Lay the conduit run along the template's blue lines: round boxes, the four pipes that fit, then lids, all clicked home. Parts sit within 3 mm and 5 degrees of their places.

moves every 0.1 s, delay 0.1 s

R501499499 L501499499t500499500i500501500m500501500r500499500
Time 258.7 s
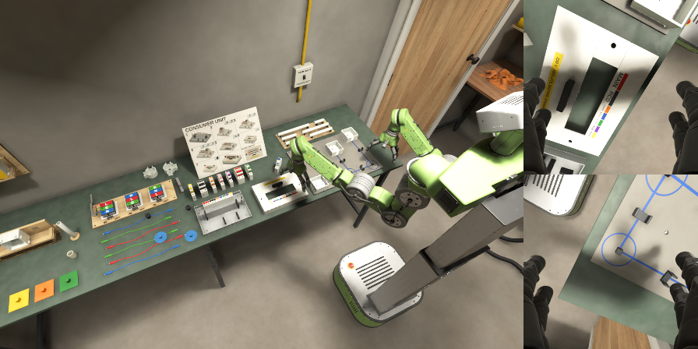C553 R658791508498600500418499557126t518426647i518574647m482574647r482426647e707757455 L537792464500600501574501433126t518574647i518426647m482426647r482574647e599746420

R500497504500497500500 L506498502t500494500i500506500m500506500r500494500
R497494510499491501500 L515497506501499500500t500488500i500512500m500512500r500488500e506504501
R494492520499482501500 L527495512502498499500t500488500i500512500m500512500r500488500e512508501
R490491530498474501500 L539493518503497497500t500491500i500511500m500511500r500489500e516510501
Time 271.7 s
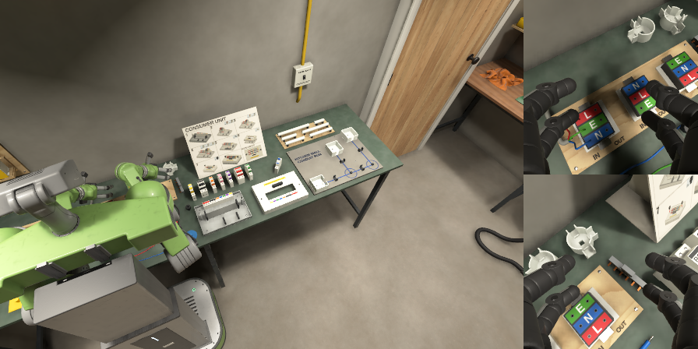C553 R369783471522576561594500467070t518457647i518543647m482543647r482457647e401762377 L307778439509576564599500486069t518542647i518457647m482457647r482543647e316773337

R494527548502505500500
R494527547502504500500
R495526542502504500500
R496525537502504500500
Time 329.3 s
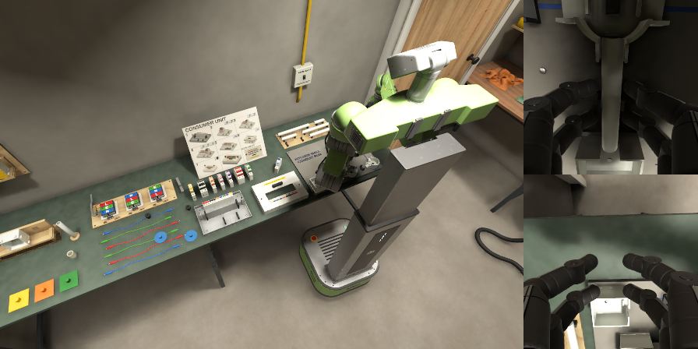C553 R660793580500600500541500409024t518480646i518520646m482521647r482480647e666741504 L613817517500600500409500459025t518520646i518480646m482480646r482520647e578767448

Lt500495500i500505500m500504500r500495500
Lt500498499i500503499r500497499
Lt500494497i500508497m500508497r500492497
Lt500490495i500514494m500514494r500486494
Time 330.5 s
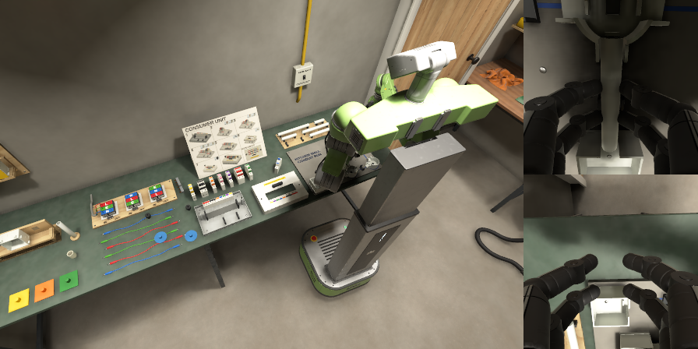C553 R659793580500600500541500409024t518480646i518520646m482521647r482480647e666741504 L613816517498600504409500459014t518515646i518484646m482485646r482515646e578767448

L500502501
L500504500t500493497i500511496m500511496r500489496
Lt500497499i500504499m500504499r500496499
Lt500501500i500499500m500499500r500501500
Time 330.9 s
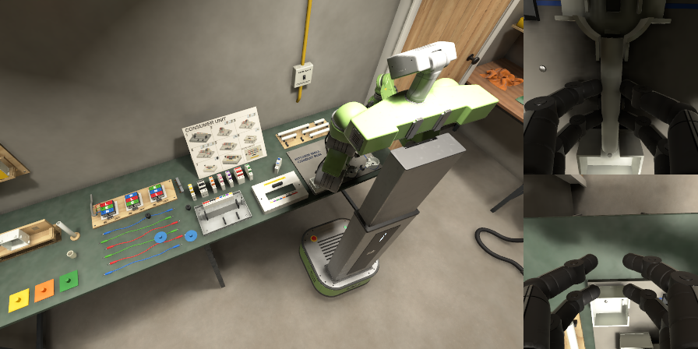C553 R659793579500600500541500409024t518480646i518520646m482521647r482480647e666741504 L613816517498600504409500459015t518515646i518485646m482485645r482515646e578767448

Lt500501500i500498500m500498500
L500503499t500501500i500498500m500498500r500501500
Lt500502500i500498500m500498500r500501500
Li500498500m500498500r500501500
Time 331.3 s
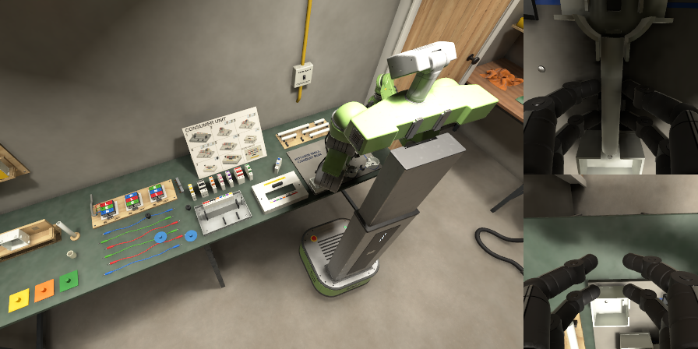C553 R660793580500600500541500409024t518480646i518520646m482521647r482480647e666741504 L613817517498600504409500459019t518517646i518482646m482483646r482518646e578767448

Lm500499500r500501500
hold
hold
Lt500501500i500499500m500499500r500501500
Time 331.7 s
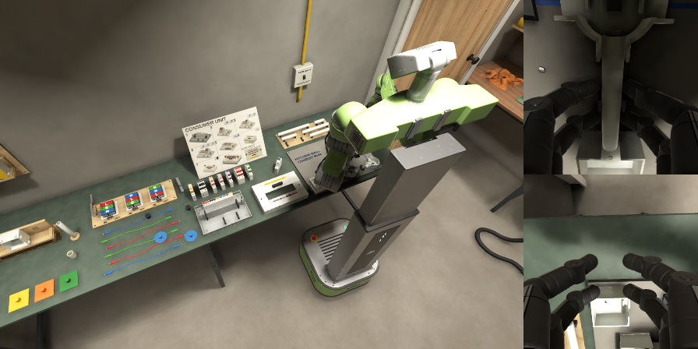C553 R660793580500600500541500409024t518480646i518520646m482521647r482480647e666741504 L613817517498600504409500459023t518519646i518480646m482481646r482519646e578767448

Lr500502500
Lt500502501m500498501
Li500499501
L499500499
Lt500497500i500502501m500502501r500498501
Lt500494500i500505500m500505500r500496501
Li500506500r500496500
Lt500498500i500502500m500502500
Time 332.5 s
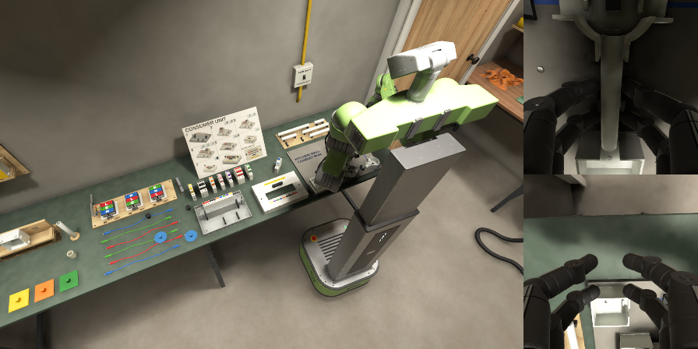C553 R660793580500600500541500409024t518480646i518520646m482521647r482480647e666741504 L612817517498600504409500459019t518517647i518482647m482482647r482518647e578767447

Lt500496498i500507498m500507498r500493498
Lt500491496i500513495m500513495r500488495
Lt500488494i500518492m500518492r500483493
Lt500489495m500516493
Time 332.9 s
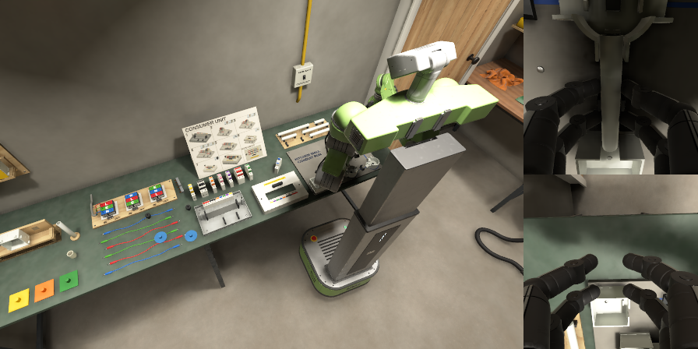C553 R660793580500600500541500409024t518480646i518520646m482521647r482480647e666741504 L613817517498600504409500459015t518515646i518484647m482485646r482516646e578767447

Li500516493r500485494
L500498499501499500500
L500497499
L499497500
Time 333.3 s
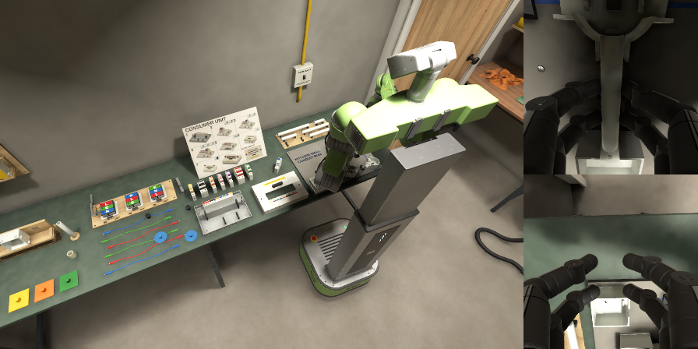C553 R660793580500600500541500409024t518480646i518520646m482521647r482480647e666741504 L613817517498600504409500459014t518515646i518485646m482485646r482515646e578767447

L498498501
L499500500
L500502499t500492497i500512496m500511496r500489496
L500503499t500497499i500504499m500504499r500496499
